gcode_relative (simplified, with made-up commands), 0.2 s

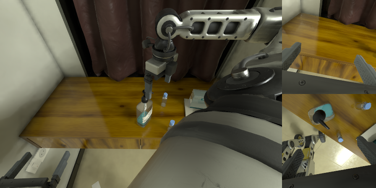R 270 -353 1040, 0 0 -100, 0 -100 0, 110. L 402 47 929, 68 -68 -28, -71 -70 -4, 110. Base. Head -48 45. Camera 95 -60 1337, 47 -52 -71, -74 -67 0

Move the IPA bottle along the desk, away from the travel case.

T2 G91 G1 X-8.3 Y-12.7 Z-9.7 A0.5 B2.0 C0.4 S110.0
